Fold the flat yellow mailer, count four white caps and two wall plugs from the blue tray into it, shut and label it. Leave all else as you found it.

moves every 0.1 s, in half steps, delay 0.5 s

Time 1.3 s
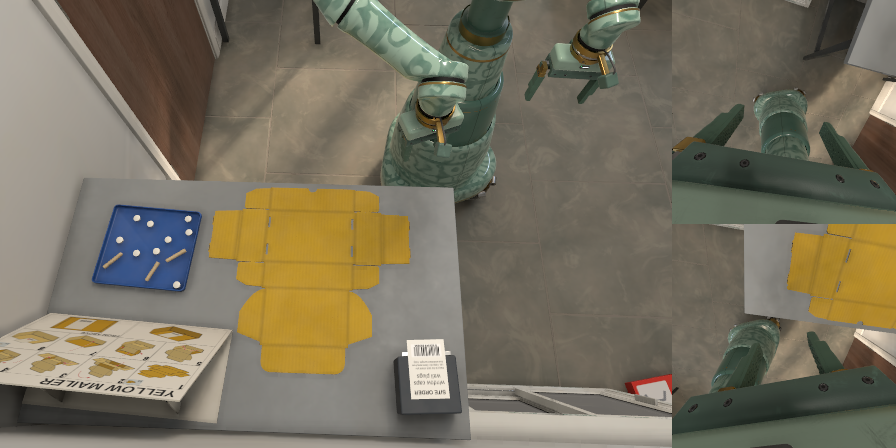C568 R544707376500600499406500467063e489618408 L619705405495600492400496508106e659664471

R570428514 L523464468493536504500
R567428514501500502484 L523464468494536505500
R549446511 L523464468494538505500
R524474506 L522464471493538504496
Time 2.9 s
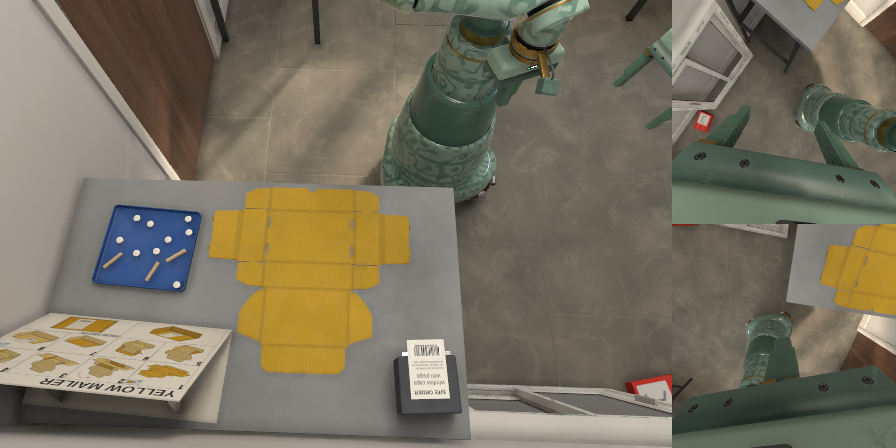C568 R574675382500600500406500466000e504610394 L638674379471595489463499593090e679646449

hold
hold
hold
E503499
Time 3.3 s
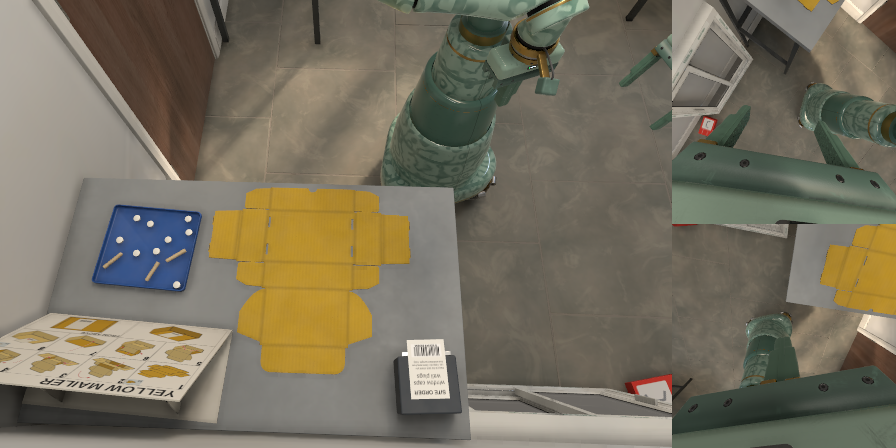C568 R574675382500600500406500466000e504610394 L638674378471595490466500594087e679645448

E519496
E548491
E582485
E613479
E634474
E642473
E636474
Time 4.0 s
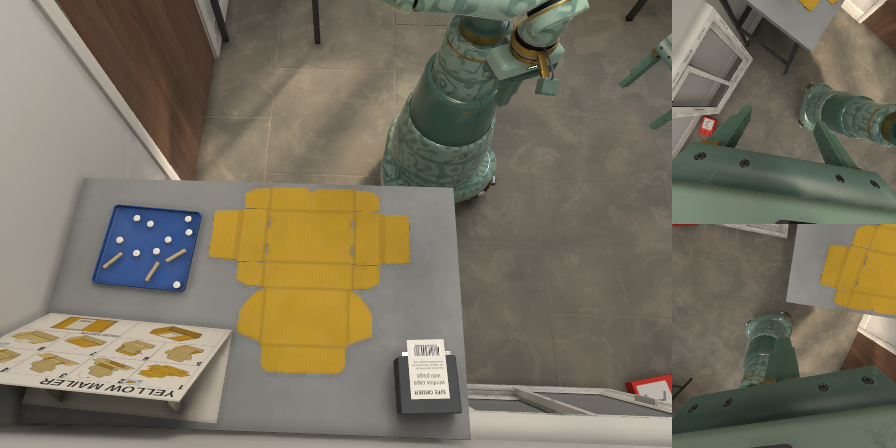C568 R574675382500600500406500466000e504610394 L638674378471595489466500594087e679645448

E616478
E584484
hold
hold
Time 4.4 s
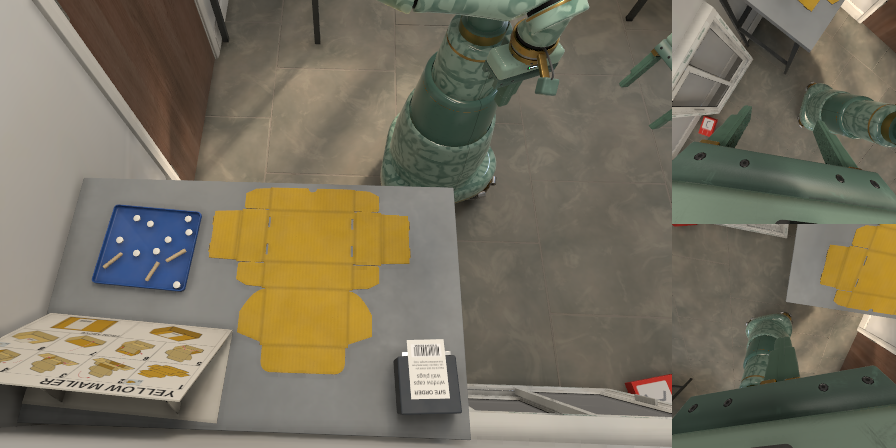C568 R574675382500600500406500466000e504610394 L638674378471595489466500594087e679645448

hold
hold
hold
hold
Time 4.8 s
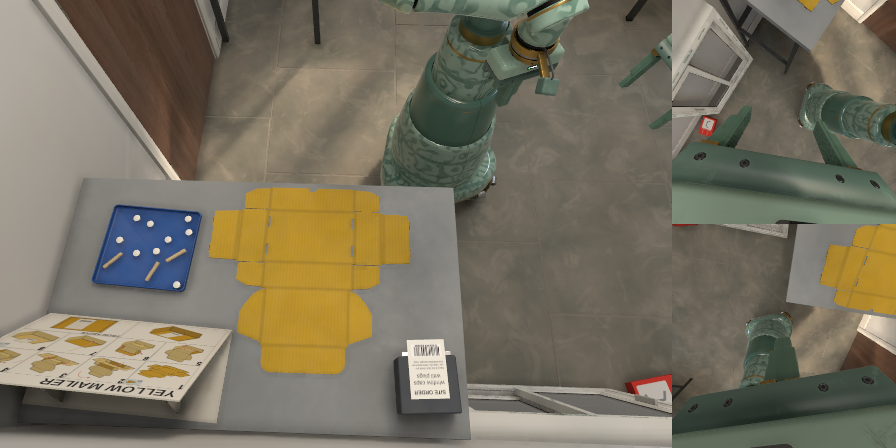C568 R574675382500600500406500466000e504610394 L638674378471595489466500594087e679645448

hold
B500499499
B501495497
B501489494
B502482491
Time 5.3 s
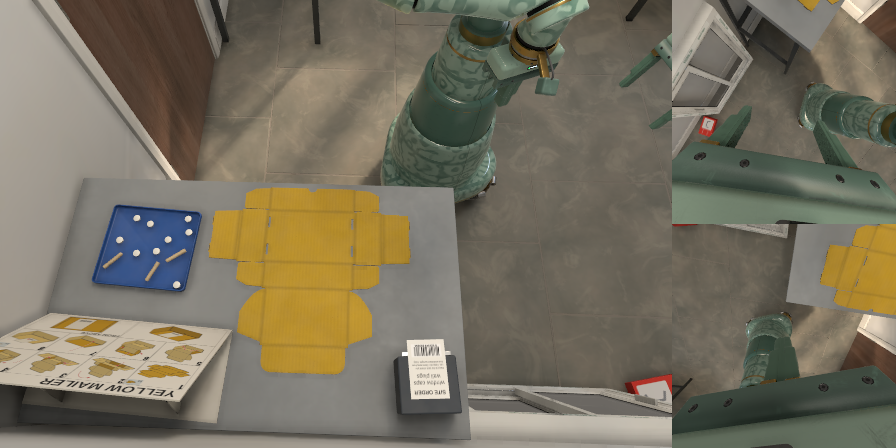C568 R574675382500600500406500466000e504610394 L638674378471595489466500594087e679645448

B503476487
B504469484
B504463481
B504458478
B504454475
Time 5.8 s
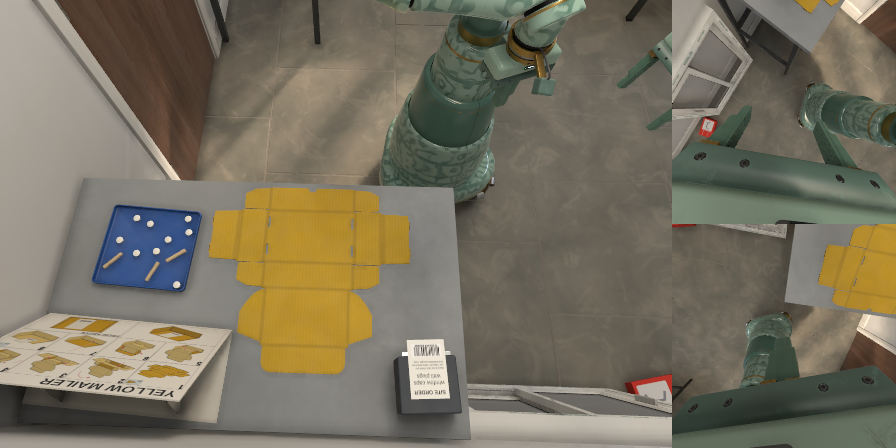C568 R572675381500600500406500467000e501610394 L636674377471595490467500594087e677645447

B505450473
B505447472
B506444470
B506442469
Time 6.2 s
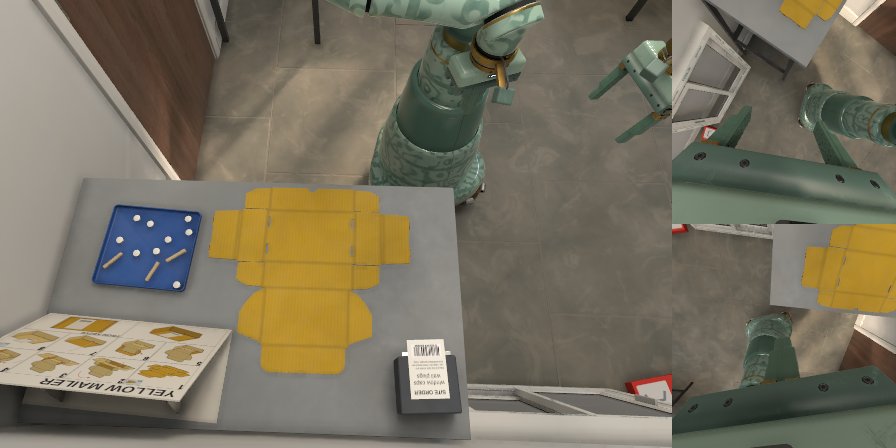C568 R555675377500600500404500471000e486610393 L619674370470595491471500596087e664645438

B506442469
B505442469
B505442469
B505444470
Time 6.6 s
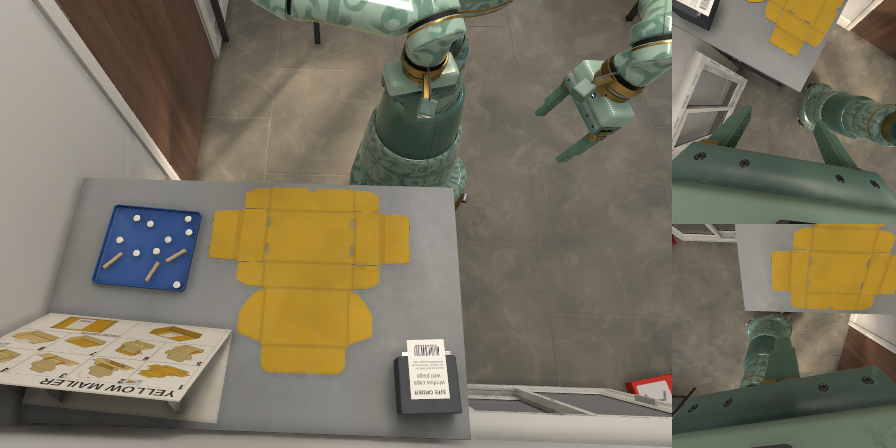C568 R528675372500600500402500479000e460610393 L591674360470595493479500598087e641645424

B506447472
B505450474
B505454476
B504459478
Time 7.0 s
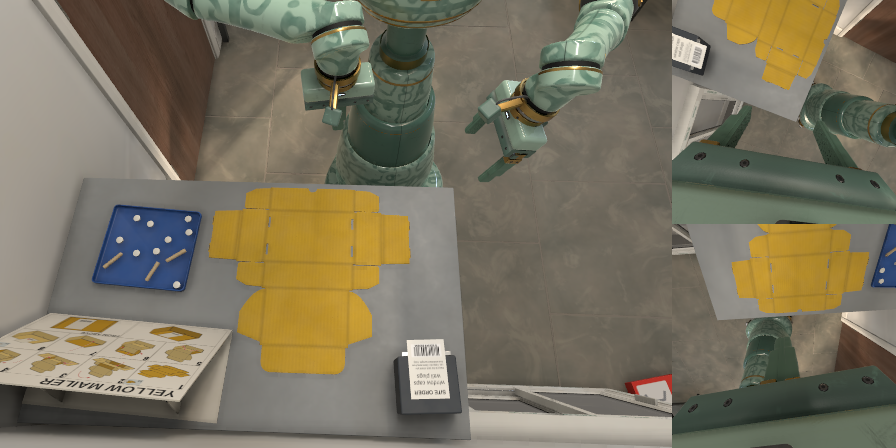C568 R495675369500600500401500488000e429610396 L556674351469595496488500599087e612645411

B504464480
B503469484
B503475487
B502482491
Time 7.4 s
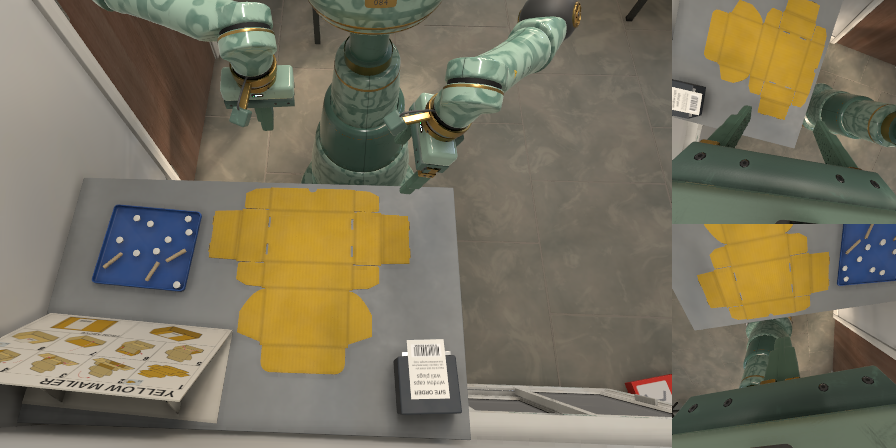C568 R464675369500600500400500496000e401610402 L524674346469595499496500600087e585645401

B501490494
hold
hold
hold
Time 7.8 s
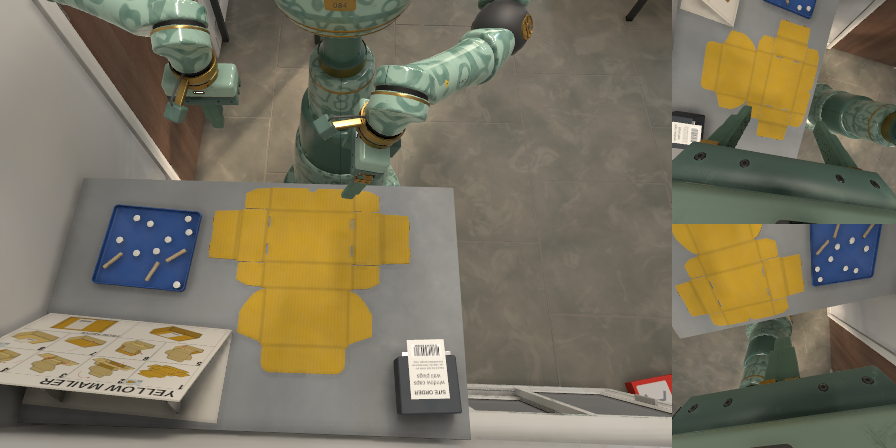C568 R445675370500600500400500502000e382610407 L503674345469595500502500600087e565645395

hold
hold
hold
hold
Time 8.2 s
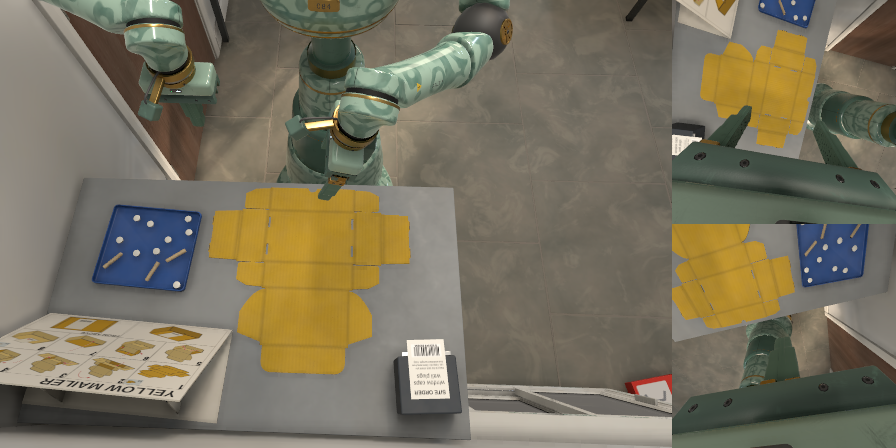C568 R436675371500600500400500504000e376610409 L494674344469595501504500600087e559645393

hold
R500502500 L500502500
R500510500e500508498 L500510500e511502491
R500520502e500518498 L500520502e521506487
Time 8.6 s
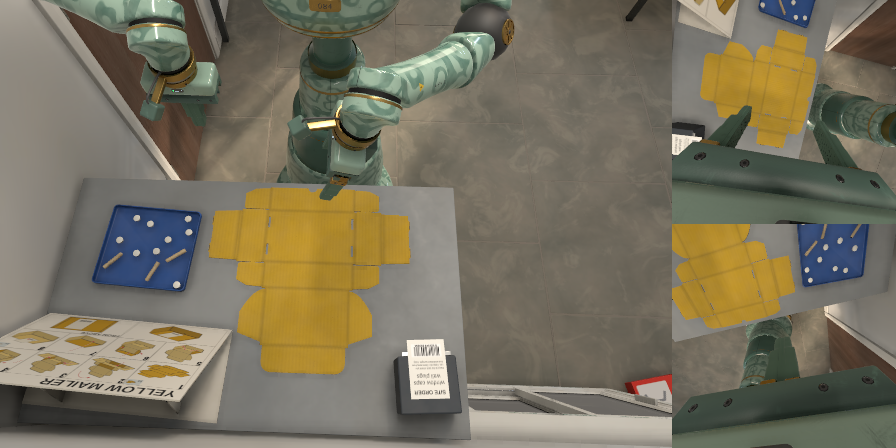C568 R437675371500600500400500504000e376610409 L494674344469595501504500600087e559645393

R500530502e498528498 L502530502e521516485
R500538500e498536498 L502538500e519524487
R500548500e500542496 L500548500e515530489
R500552500e500544496 L500554500e513532491
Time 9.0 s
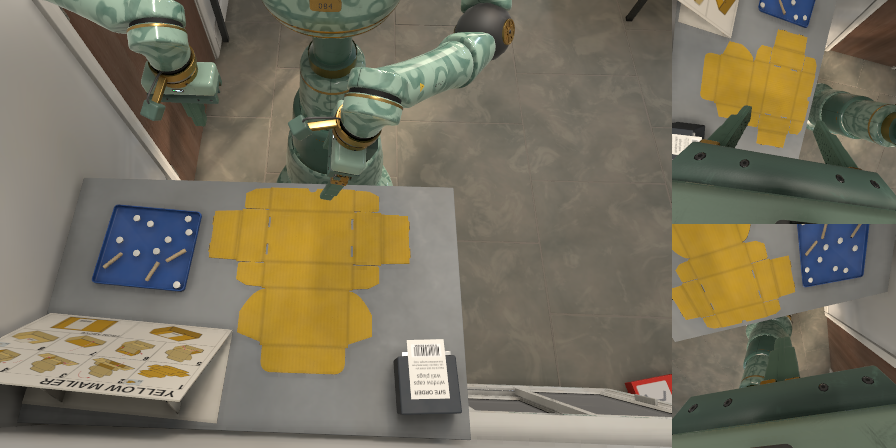C568 R437675371500600500400500504000e376610409 L495674344469595501504500600087e559645393

R500548500e500542498 L500548500e511534491
R500542502e498542498 L500542502e510534491
R500540502e498540498 L500540502e510534491
R500542502e500540496 L500540500e508534492
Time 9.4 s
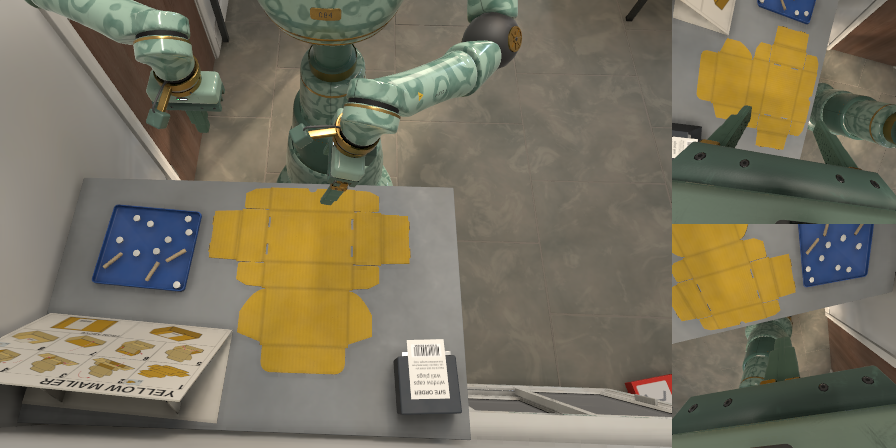C568 R437681371500600500400500504000e376615408 L495680344469595501504500600087e563648391

R500540500e500540496 L500540500e508536492
R500540500e498542496 L500542502e508536492
R500540500e498542496 L502540502e508536492
R500540500e498540496 L500538500e508534492
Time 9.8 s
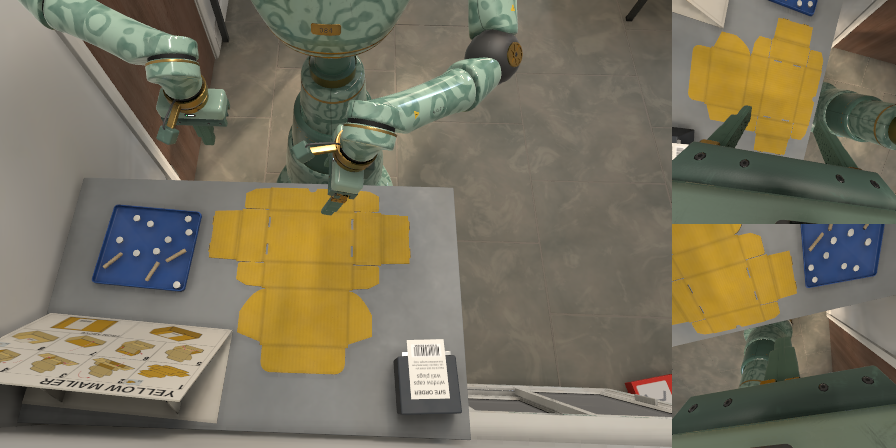C568 R437692371500600500400500504000e376624408 L495691344469595501504500600087e566655389

R500538502e498538496 L500536500e505534490
R500540502e498540496 L500540502e508536492
R500538500e498540494 L500540502e507536490
R500542500e498544494 L500544500e507538490
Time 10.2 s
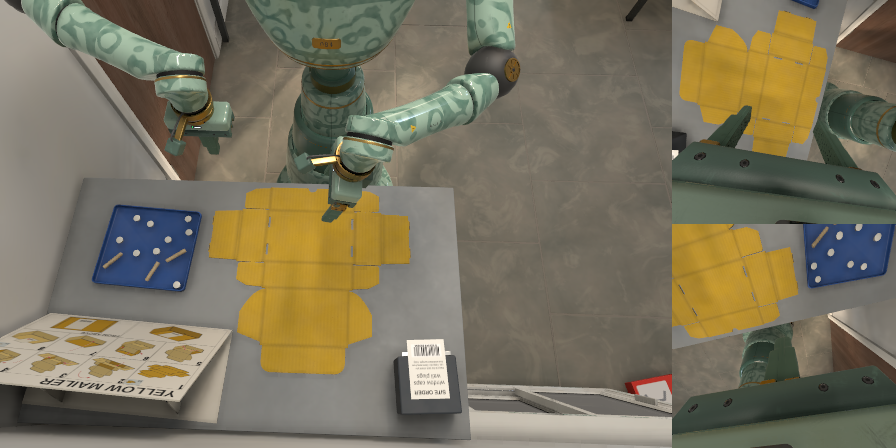C568 R437701371500600500400500504000e376633407 L494700344469595501504500600087e567663387

R500544500e498544494 L500544500e507538490
R500542500e498544494 L500540502e507536490
R500540500e498542494 L502538500e507534490
R500540502e498540494 L502540500e507534490
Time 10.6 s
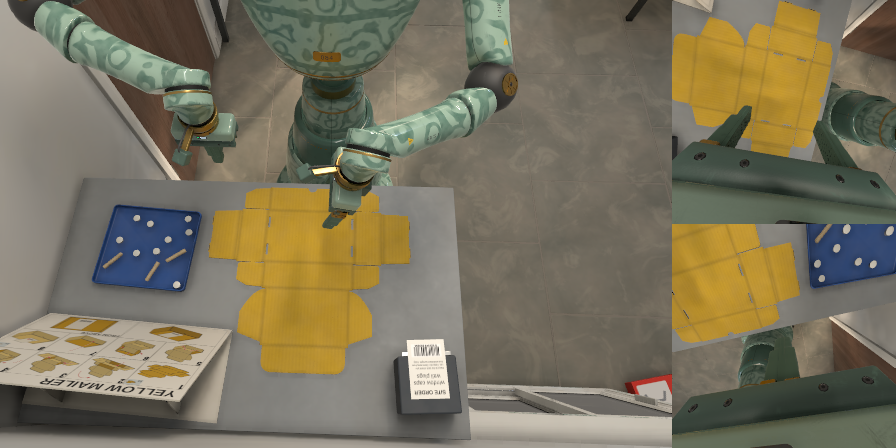C568 R437709371500600500400500504000e375642406 L495708344469595501504500600087e569670385

R500538502e498538494 L500538502e507534488
R500540502e498540492 L500540502e509532485
R500538500e498542492 L500538500e509532483
R500532500e496538492 L500530500e511528481
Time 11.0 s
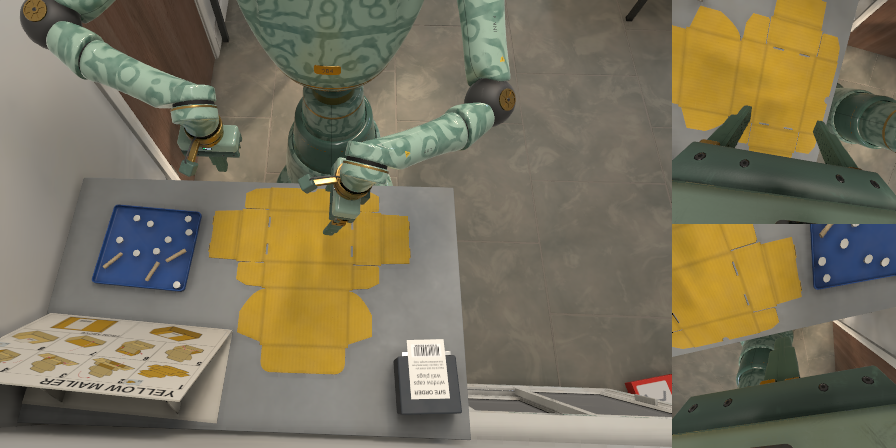C568 R437718371500600500400500504000e375651405 L494717344469595501504500600087e571678383

R500520502e496526494 L500520500e509516483
R500510502 Le507502490
hold
R500500502
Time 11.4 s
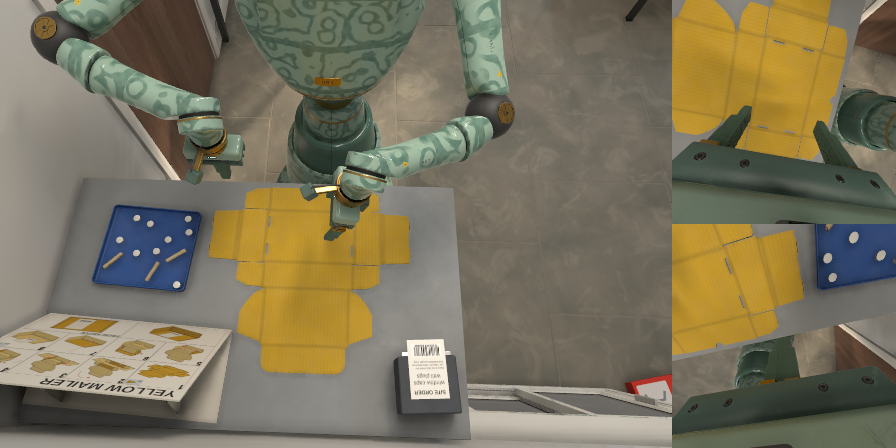C568 R437727371500600500400500504000e374659404 L495726344469595501504500600087e573685381

hold
hold
R500508500 L500508502
R500542498 L496540502
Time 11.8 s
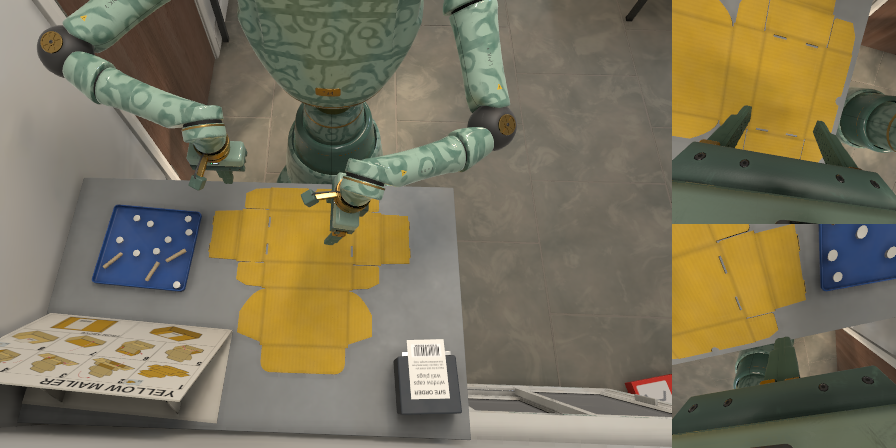C568 R437732371500600500400500504000e373665403 L495731344469595501504500600087e575689378

R500582494 L492578500
R498602492 L488598499
R498600492 L488596499500498500500
R498580496498498500500 L492574500
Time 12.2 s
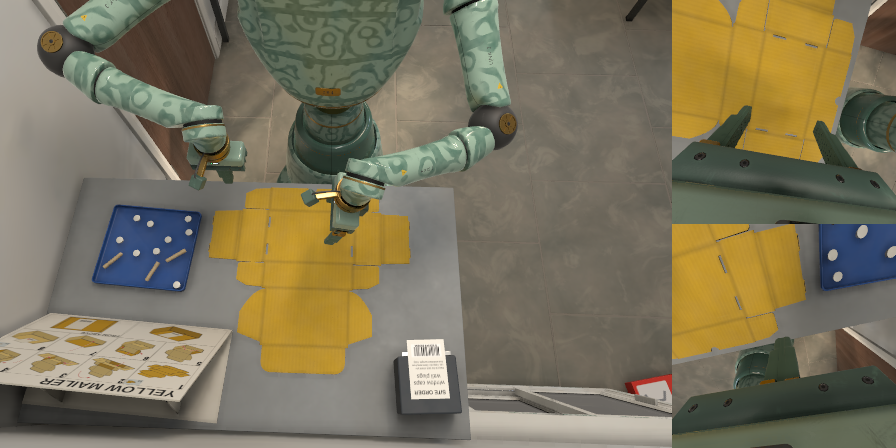C568 R437732371500600500400500504000e373665403 L495731344469595501504500600087e575689378

R502558500 L498552502
R502530500 L498540502
R502512500 L500536500
R504502500 L500530502
